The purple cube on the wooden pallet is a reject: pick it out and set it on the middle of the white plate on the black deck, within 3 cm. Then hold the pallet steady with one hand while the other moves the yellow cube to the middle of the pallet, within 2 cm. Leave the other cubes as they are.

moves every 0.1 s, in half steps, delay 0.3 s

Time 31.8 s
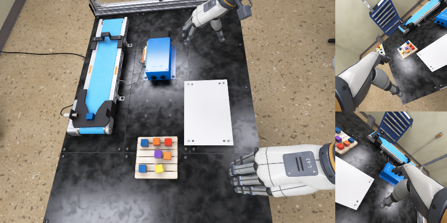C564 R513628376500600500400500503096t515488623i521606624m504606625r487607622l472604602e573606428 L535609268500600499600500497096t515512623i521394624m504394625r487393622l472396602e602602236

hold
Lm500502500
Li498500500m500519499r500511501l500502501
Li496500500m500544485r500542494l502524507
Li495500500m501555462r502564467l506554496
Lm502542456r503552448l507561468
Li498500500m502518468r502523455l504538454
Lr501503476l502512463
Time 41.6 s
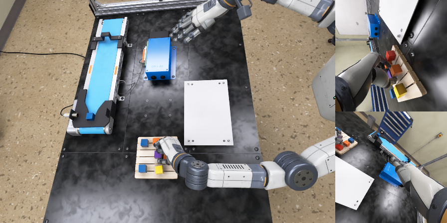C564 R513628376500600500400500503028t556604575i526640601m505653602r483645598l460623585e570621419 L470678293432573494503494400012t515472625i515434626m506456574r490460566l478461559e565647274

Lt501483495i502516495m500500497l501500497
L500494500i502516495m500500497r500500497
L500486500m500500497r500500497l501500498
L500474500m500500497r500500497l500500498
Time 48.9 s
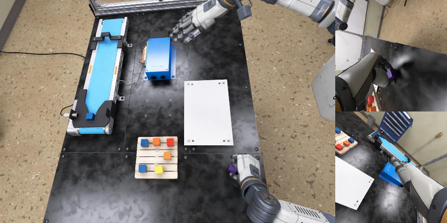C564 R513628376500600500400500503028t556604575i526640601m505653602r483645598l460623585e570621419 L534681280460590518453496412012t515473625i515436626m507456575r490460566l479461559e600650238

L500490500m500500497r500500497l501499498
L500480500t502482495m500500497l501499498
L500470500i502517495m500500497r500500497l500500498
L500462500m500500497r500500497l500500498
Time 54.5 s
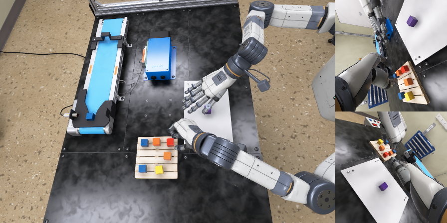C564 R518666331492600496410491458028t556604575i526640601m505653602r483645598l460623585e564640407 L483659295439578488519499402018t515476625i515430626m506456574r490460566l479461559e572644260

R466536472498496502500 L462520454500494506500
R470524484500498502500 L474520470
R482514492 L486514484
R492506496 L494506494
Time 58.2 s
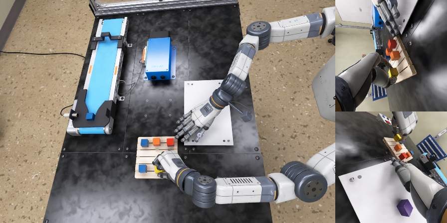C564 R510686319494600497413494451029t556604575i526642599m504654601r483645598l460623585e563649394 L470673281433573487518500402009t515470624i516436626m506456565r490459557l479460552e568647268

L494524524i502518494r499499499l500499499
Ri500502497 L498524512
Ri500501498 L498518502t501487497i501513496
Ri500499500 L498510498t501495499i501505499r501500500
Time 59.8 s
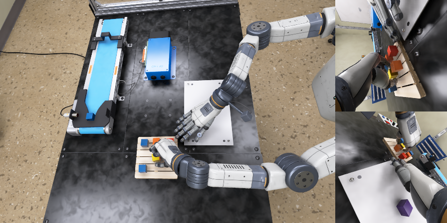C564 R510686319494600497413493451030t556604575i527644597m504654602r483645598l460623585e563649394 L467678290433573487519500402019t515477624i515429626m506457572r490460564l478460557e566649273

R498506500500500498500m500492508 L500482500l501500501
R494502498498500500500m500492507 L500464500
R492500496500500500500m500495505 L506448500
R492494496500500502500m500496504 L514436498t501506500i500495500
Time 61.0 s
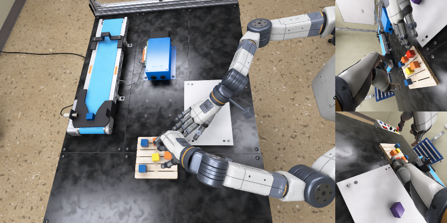C564 R510676320491600496414490451028t556604575i527644597m504651604r483645598l460623585e563643397 L476654289433573487519500402047t515495624i515411626m506457574r490460566l479460559e570641262

R558472534
R546480526500500498500
R526490514
R510498504
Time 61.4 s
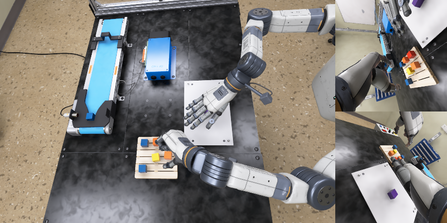C564 R523667327491599495414490451030t556604575i527644597m504653602r483645598l460623585e564641407 L477653289433573487519500402047t515496624i515411626m506457574r490460566l479460559e570641262

hold
R500500500
hold
hold
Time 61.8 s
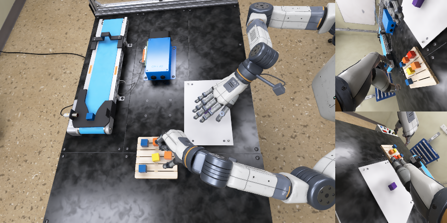C564 R527666330491600495413490451030t556604575i527644597m504653602r483645598l460623585e565640409 L477653289433573487519500402047t515496624i515411626m506457574r490460566l479460559e570641262

hold
hold
hold
hold
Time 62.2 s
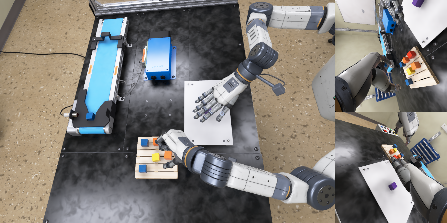C564 R527666330492600496414490451030t556604575i527644597m504653602r483645598l460623585e565640409 L477653289433573487519500402047t515496624i515411626m506457574r490460566l479460559e570641262

hold
hold
hold
hold
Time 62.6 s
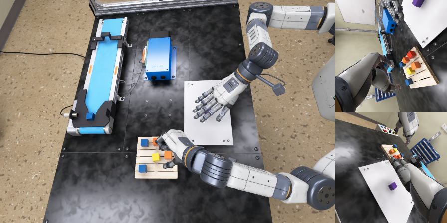C564 R527666330491600496414490451030t556604575i527644597m504653602r483645598l460623585e565640409 L477653289433573487519500402047t515496624i515411626m506457574r490460566l479460559e570641262

done
